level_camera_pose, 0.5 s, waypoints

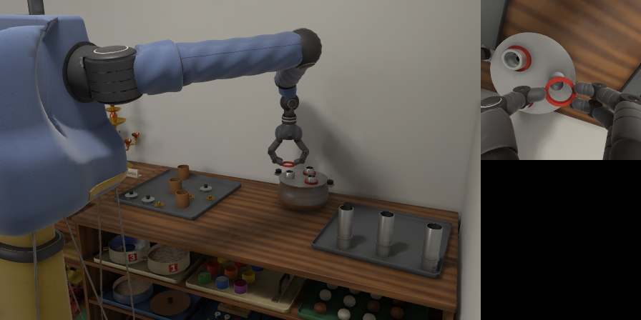R 195 647 1843, 0 100 1, -99 0 11, 44, tips 0 -36 160, 15 31 160, -15 31 160. Base. Camera 823, 0 32 95, 100 1 0
R549662711500600501401500511044t500500500i500500500m500500500 B500500500

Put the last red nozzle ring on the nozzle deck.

R551666710501600501401501510029t500505498i500496499m500496499
